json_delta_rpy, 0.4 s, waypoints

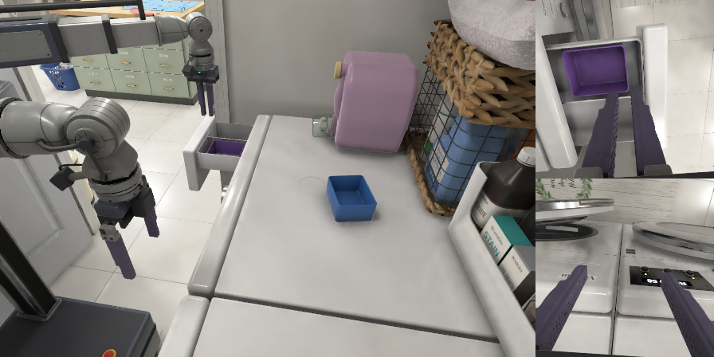R 579 -59 1071, 0 0 -100, 0 100 0, 80. L 527 471 1070, 0 1 -100, -100 1 0, 13. Camera 846 -381 1513, -12 78 -62, 99 16 2

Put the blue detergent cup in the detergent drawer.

{"right": {"position": {"x": -0.1, "y": -0.3, "z": 0.0}, "rotation": {"roll": 0.0, "pitch": 0.1, "yaw": 0.0}}, "left": {"position": {"x": 131.9, "y": -66.8, "z": 0.4}, "rotation": {"roll": 1.7, "pitch": -0.1, "yaw": -24.5}, "grip": 0.45}}
